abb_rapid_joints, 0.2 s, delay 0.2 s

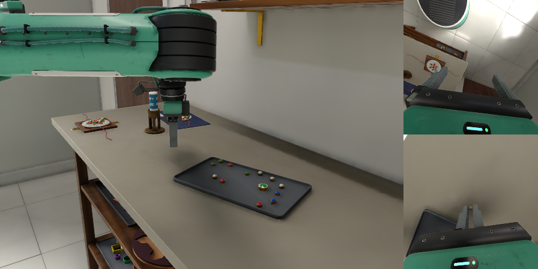R joints 91 54 -103 108 -93 79 -83, 553 -286 852, -1 0 -100, 69 73 -1, 11. L joints 151 72 -129 119 114 -100 43, 427 390 1112, 0 0 -100, 0 100 0, 110. Torso joints 574. Base. Camera -57 -948 1174, 70 64 -32, 67 -74 0
T_ROB_R: MoveAbsJ [91.4,54.5,-102.9,107.6,-92.8,78.9,-83.4], vmax, fine, tool0;
T_ROB_R: g_MoveTo 11.3;
T_ROB_L: MoveAbsJ [151.3,72.2,-128.6,119.4,114.4,-100.1,43.4], vmax, fine, tool0;
T_ROB_L: g_MoveTo 110.0;
Set_torso [574.0];
Set_base [0.0,0.0,0.0];

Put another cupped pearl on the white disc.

T_ROB_R: MoveAbsJ [90.7,41.7,-101.7,106.1,-92.5,79.2,-72.1], vmax, fine, tool0;
T_ROB_R: g_MoveTo 9.1;
T_ROB_L: MoveAbsJ [151.4,72.2,-128.6,119.4,114.5,-100.2,43.4], vmax, fine, tool0;
Set_torso [572.9];
Set_base [0.1,-0.2,0.0];
